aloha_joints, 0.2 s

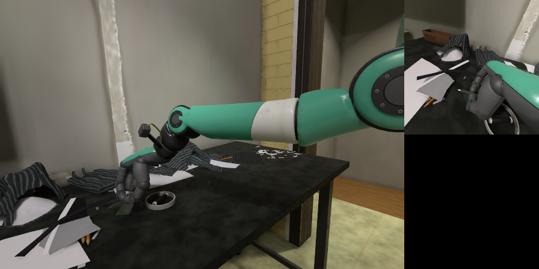R joints -16 19 69 19 -47 10, 704 281 773, -6 41 -91, 99 13 0, 0, tips 25 45 133, 28 67 135, 9 55 85. Camera 194 430 1036, 76 -62 -18, -64 -77 -4
[-0.282, 0.327, 1.197, 0.326, -0.827, 0.169, 0.00, 0.025, 0.045, 0.133, 0.028, 0.067, 0.135, 0.009, 0.055, 0.085]

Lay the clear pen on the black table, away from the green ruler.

[-0.281, 0.315, 1.244, 0.318, -0.862, 0.181, 0.00, 0.024, 0.046, 0.132, 0.028, 0.065, 0.134, 0.009, 0.055, 0.084]
